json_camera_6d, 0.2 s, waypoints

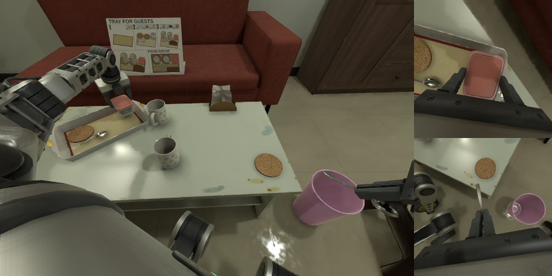R 334 113 336, -30 35 89, 75 -49 45, 4. L -383 -165 709, -17 50 85, 75 -50 44, 74. Base. Head 28 48. Camera 501, 0 -67 -74
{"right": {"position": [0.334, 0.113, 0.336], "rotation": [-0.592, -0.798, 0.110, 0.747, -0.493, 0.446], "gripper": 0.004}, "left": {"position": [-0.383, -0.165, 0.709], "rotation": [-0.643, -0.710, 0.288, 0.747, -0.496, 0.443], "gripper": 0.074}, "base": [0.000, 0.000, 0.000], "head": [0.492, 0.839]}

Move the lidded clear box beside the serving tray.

{"right": {"position": [0.334, 0.113, 0.336], "rotation": [-0.598, -0.795, 0.106, 0.741, -0.498, 0.450], "gripper": 0.000}, "left": {"position": [-0.383, -0.153, 0.722], "rotation": [-0.635, -0.715, 0.293, 0.753, -0.490, 0.439], "gripper": 0.069}, "base": [0.000, 0.000, 0.000], "head": [0.490, 0.838]}
